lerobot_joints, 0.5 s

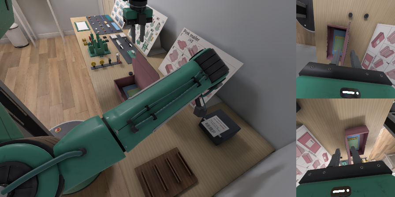R joints 46 45 -41 80 86 -91 -75, 632 -321 205, -7 46 -88, -99 -13 1, 34. L joints 75 12 -76 87 74 -100 -10, 590 -30 293, -1 0 -100, 99 14 -1, 30. Torso joints 825. Base. Camera 421 -621 569, 26 63 -74, 94 -32 5
{"right_j1.pos": 45.9, "right_j2.pos": 45.3, "right_j3.pos": -41.0, "right_j4.pos": 80.5, "right_j5.pos": 85.6, "right_j6.pos": -91.2, "right_j7.pos": -75.1, "right_grip.pos": 31, "left_j1.pos": 74.7, "left_j2.pos": 11.7, "left_j3.pos": -75.6, "left_j4.pos": 86.5, "left_j5.pos": 74.5, "left_j6.pos": -100.2, "left_j7.pos": -10.4, "left_grip.pos": 27, "t1.pos": 824.7, "forward.pos": 0.0, "left.pos": 0.0, "turn_left.pos": 0.0}

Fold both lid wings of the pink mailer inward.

{"right_j1.pos": 44.2, "right_j2.pos": 43.1, "right_j3.pos": -42.2, "right_j4.pos": 79.4, "right_j5.pos": 83.6, "right_j6.pos": -88.8, "right_j7.pos": -75.2, "right_grip.pos": 31, "left_j1.pos": 71.9, "left_j2.pos": 11.5, "left_j3.pos": -77.3, "left_j4.pos": 84.8, "left_j5.pos": 71.9, "left_j6.pos": -97.3, "left_j7.pos": -11.9, "left_grip.pos": 27, "t1.pos": 824.6, "forward.pos": 0.0, "left.pos": -0.1, "turn_left.pos": 0.0}
